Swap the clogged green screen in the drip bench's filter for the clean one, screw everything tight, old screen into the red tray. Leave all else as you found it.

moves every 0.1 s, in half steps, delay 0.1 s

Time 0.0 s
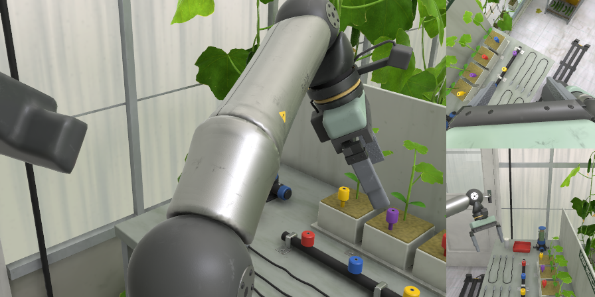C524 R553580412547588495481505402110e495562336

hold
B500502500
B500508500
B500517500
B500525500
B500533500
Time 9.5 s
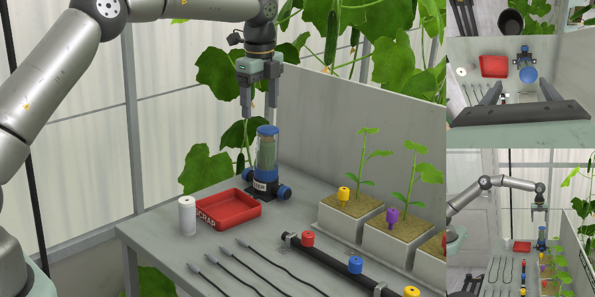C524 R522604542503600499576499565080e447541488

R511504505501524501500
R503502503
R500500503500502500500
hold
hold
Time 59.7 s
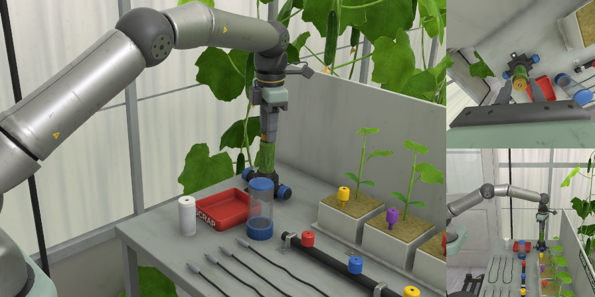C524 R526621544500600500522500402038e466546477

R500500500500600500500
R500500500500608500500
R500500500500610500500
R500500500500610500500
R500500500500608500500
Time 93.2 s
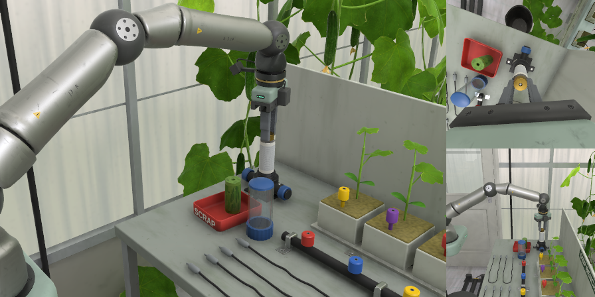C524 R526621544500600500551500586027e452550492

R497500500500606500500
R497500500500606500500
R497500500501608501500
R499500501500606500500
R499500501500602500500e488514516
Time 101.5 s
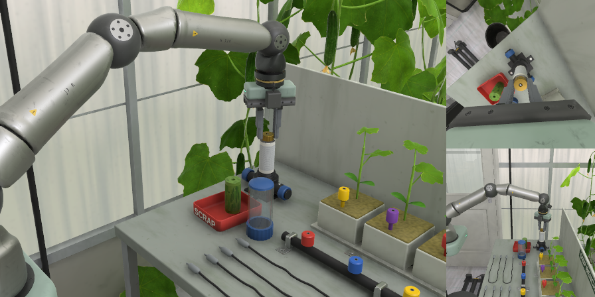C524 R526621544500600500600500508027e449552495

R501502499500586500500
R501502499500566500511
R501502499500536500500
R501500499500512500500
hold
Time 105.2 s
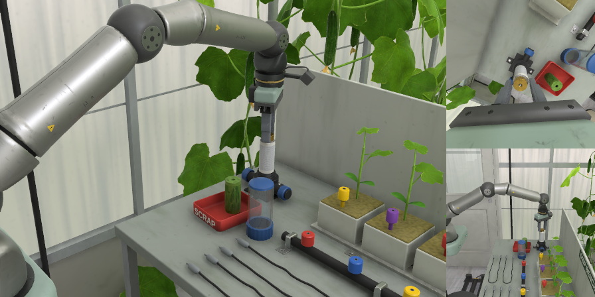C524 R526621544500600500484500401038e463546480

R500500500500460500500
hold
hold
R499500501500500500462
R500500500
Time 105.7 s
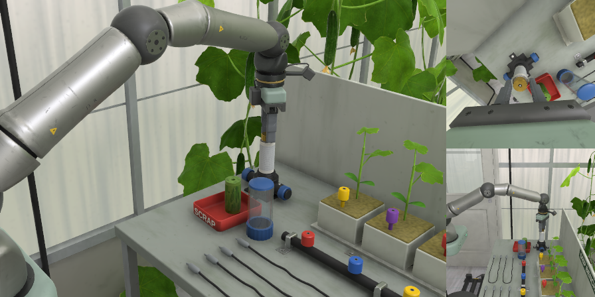C524 R526621543500600500518500402038e464546479

hold
hold
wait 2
R500500497500530500500
R500500497500560500500
R500500497500584500500
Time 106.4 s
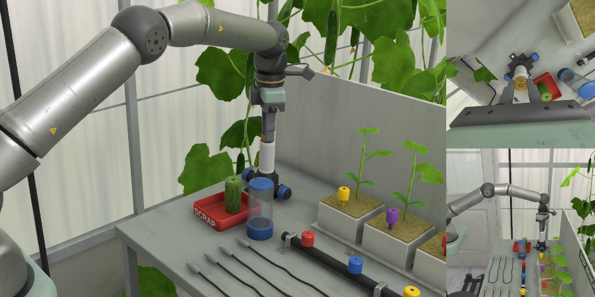C524 R526621544500600500509500400027e464546479

R500500497500602500500
R500500497500610500500
R500500497500610500500e482502519
R500500500500610500500
R500500500500612500500
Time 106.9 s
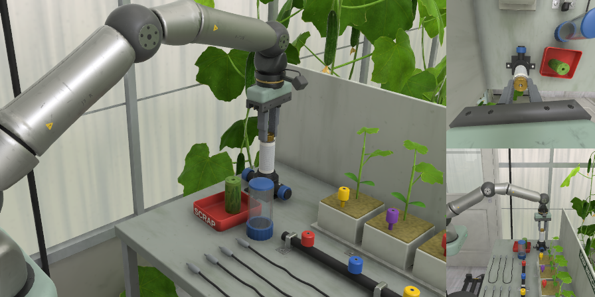C524 R526621544500600500427500432027e460546483

R501500499500610500500
R501500499500610500500
R501500499499610501500
R501500499499610501500
R501500499500610500500
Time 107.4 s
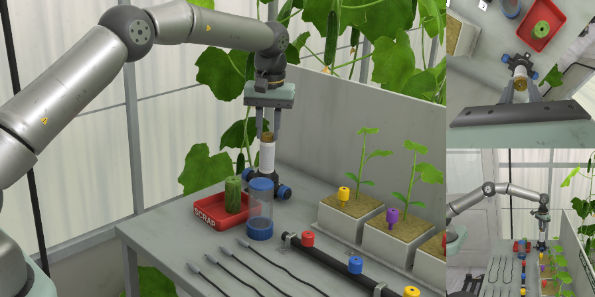C524 R526621544500600500404500530027e457547486

R501500499500610500500
R501500499500610500500
R501500499500610500500
R501500499500610500500e486510517
R501500499500610500500
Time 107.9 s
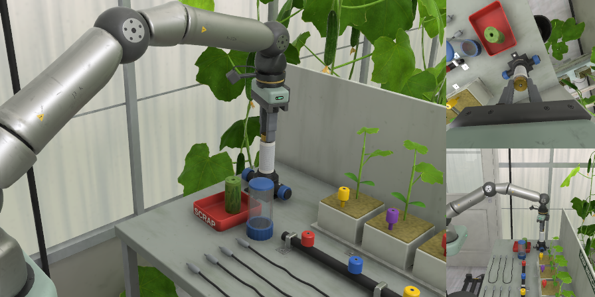C524 R525621544499600500477500597027e454548490

R501500499500608500500
R503500497500610500500
R503500497500610500500
R503500497500610500500
R503500497500610500500
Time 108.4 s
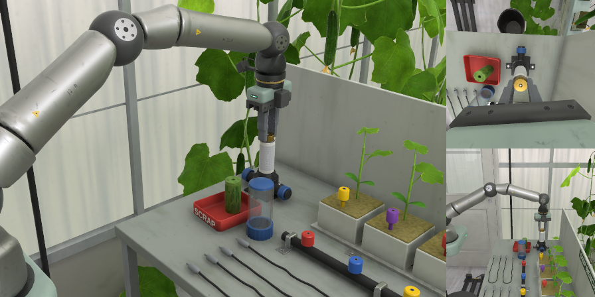C524 R526621544500600501573500569027e451551493

R503500497499610501500
R503500497499610501500e490516516
R500500497499606501500
R500500497497592500500
R500500497499570501511
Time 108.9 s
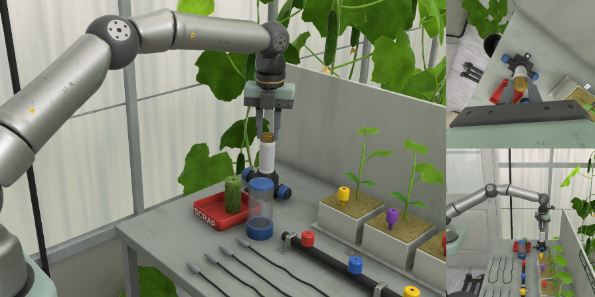C524 R526621544500600501596500473027e448553497

R500500497500540500500
hold
R500500500
hold
hold
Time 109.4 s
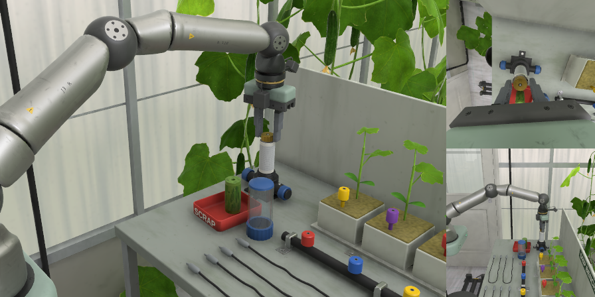C524 R526621543500600501582500443038e448554498

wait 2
R500500500500472500500
R500500500500442500500
R500500500500416500500
R500500500500400500500
R500500500500392500500
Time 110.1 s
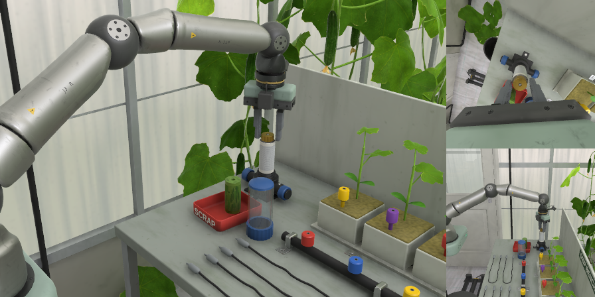C524 R526621543500600501598500478038e449553496

R500500500500390500500e507496493
R500498500500390500500
R499500501500390500500
R500500500500390500500
R500500500500390500500
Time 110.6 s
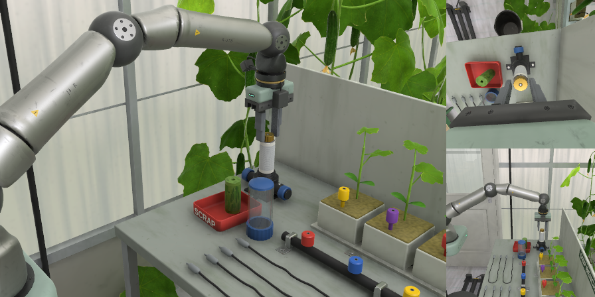C524 R526621544500600500568500573038e451551493

R500500500500392500500
R501500499500392500500
R500500500500390500500
R500500500500390500500
R500500500500390500500
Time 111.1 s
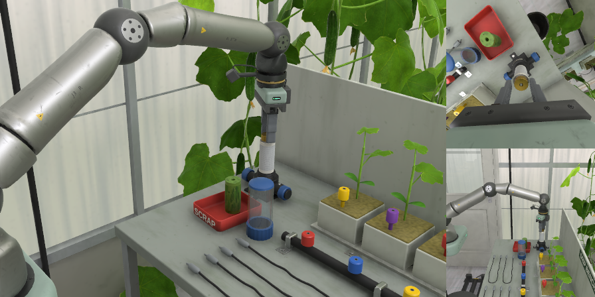C524 R526621543499600500472500596038e455549490

R500500500500392500500
R500500500500392500500e505496491
R500500500500390500500
R500500500500390500500
R500500500500390500500
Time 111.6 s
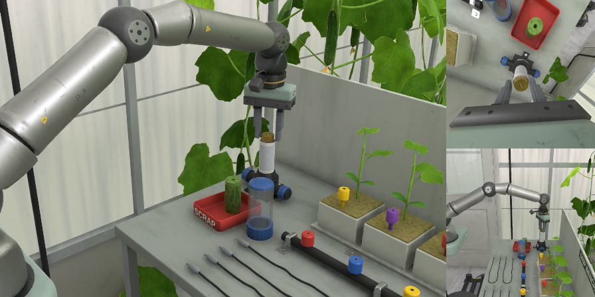C524 R526621544500600499403500524038e457547487

R500500500500390500500
R500500500500390500500
R500500500500392500500
R500500500500392500500
R500500500500390500500
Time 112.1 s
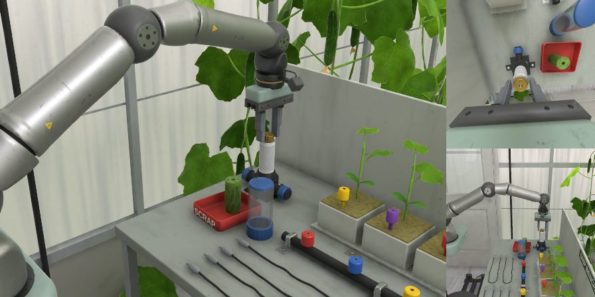C524 R526621543500600499430500428038e461546482

R500500500500394500500
R500500500500410500500
R500500500500430500500e504500496
R500500500500460500500
hold
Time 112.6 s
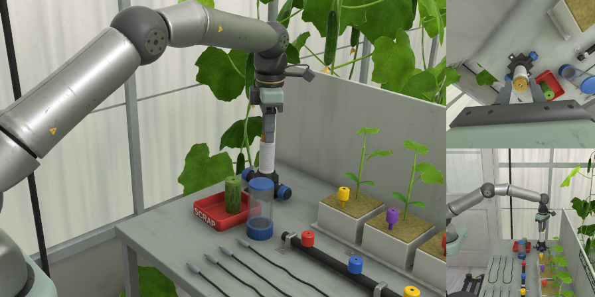C524 R526621544500600500512500401038e464546479

hold
R500500500500500500462
hold
hold
hold
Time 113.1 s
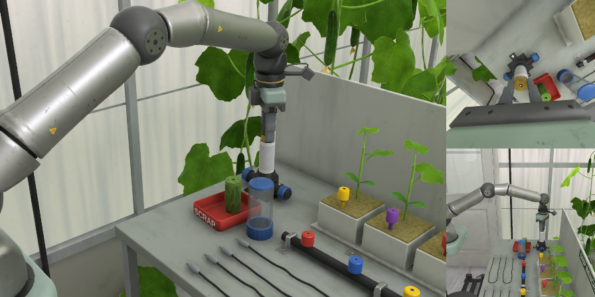C524 R526621544501600500518500402027e464546479

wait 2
R500500497500528500500
R500500497500560500500
R500500497500586500500
R500500497500602500500
R501500499500608500500
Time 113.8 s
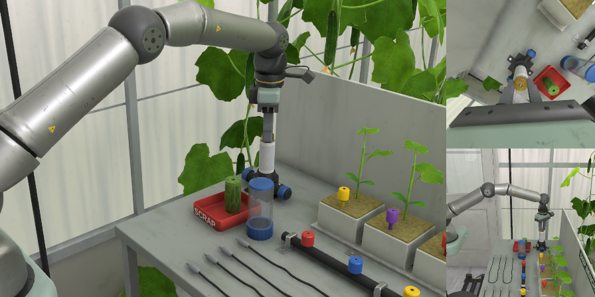C524 R526621544500600500479500402027e463546481

R501500499500610500500
R501500499500612500500
R501500499500612500500
R501500499500612500500
R501500499500610500500e483504517
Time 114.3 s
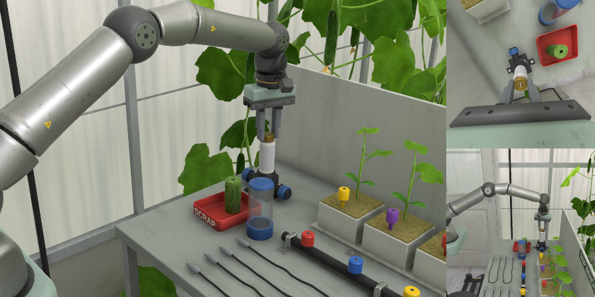C524 R526621544500600500405500468027e460547484

R501500499500610500500
R501500499500610500500
R501500499500610500500
R501500499500612500500
R501500499500610500500
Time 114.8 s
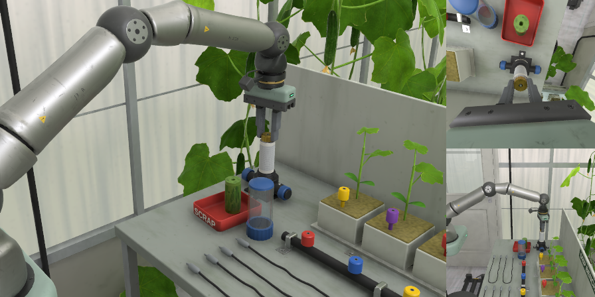C524 R526621544500600500424500565027e456548488

R501500499500610500500
R501500499500610500500
R501500499500610500500
R501500499500610500500
R501500499500610500500e489512517
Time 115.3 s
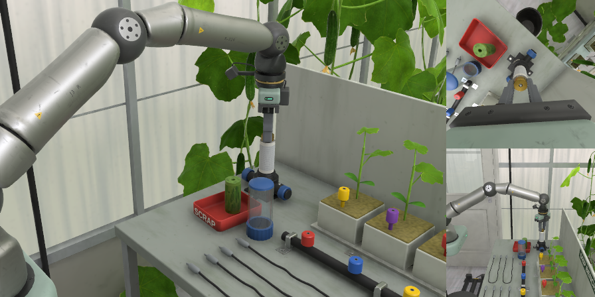C524 R526621544500600500519500598027e453549491

R501500499500610500500
R501500499500610500500
R501500499500610500500
R501500499500610500500
R501500499500610500500
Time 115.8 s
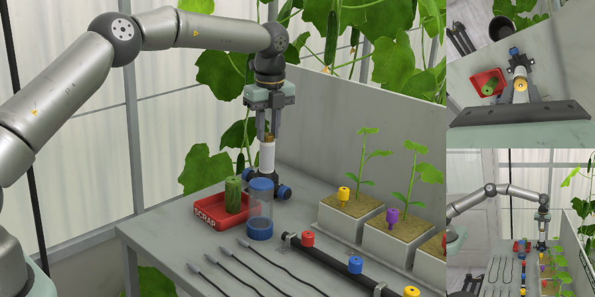C524 R526621544500600500594500533027e450552495

R501500499500606500500
R501500499500592500500e493514513
R500500497500570500511
R500500497500540500500
hold
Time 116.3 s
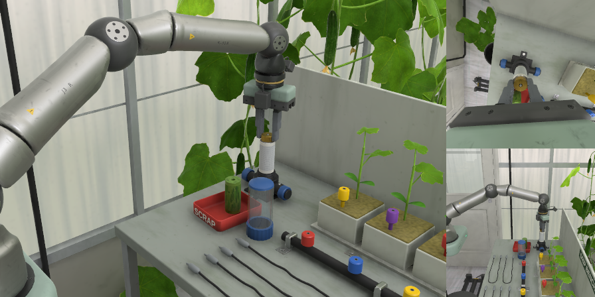C524 R526621544501600500585500448038e448554498

hold
hold
hold
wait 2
R500500500500472500500
R501500501500442500500
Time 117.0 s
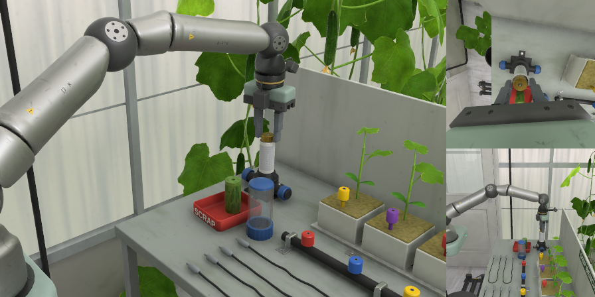C524 R526621543501600500582500443038e447555498

R501500499500416500500
R500500500500400500500
R499500501500392500500
R500500500500390500500e508492491
R501498499500390500500
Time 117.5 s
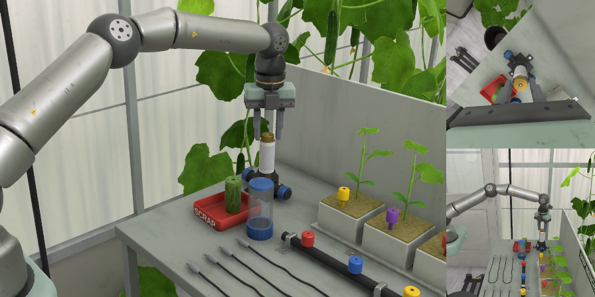C524 R526622544500600500598500519038e450552495

R500500500500390500500
R500500500500390500500
R500500500500392500500
R500500500500392500500
R500500500500390500500
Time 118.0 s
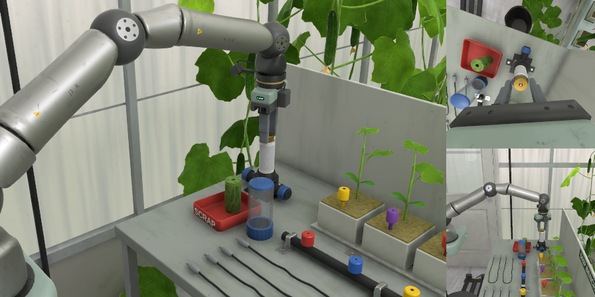C524 R526621544500600500534500594038e453550492

R500500500500390500500e507496493
R500500500500390500500
R499500501500390500500
R500500500499392499500
R500500497499392499500
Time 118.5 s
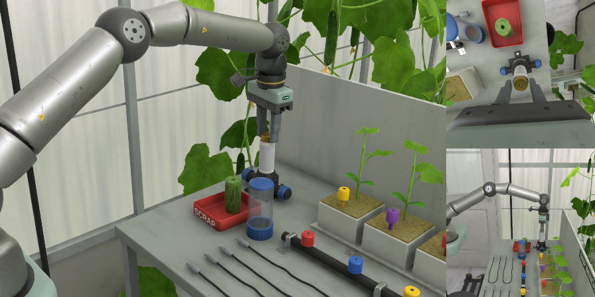C524 R526621544499600500435499576038e455548489

R500500500500390500500
R500500500500390500500
R500500500500390500500
R500500500500390500500
R501500499500392500500
